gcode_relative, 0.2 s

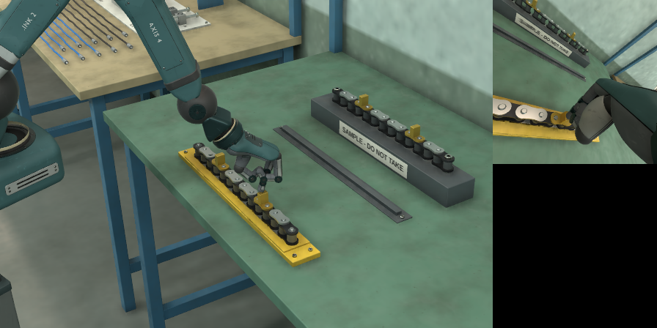R 438 -321 85, 1 -1 -100, 74 -67 1, 0, tips 21 44 80, 18 44 123, 6 43 74. Base. Camera -559 -1305 950, 60 62 -50, 70 -72 -5

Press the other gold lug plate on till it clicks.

G91 G1 X-0.2 Y0.1 Z-1.5
